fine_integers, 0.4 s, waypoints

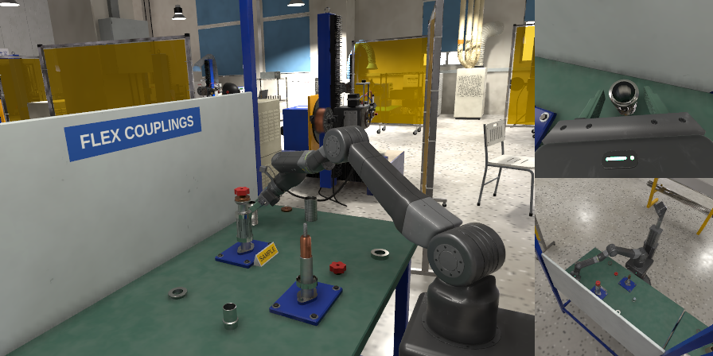R 836 -334 64, 72 26 -64, 33 -94 -1, 70. Base. Camera 11 912 580, 50 -83 -26, -86 -50 -5
83611,-33442,6383,-26820,-4522,-12530,7001,0,0,0

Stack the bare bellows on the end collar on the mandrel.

83684,-33430,5225,-26905,-4566,-12508,7001,20,31,-4
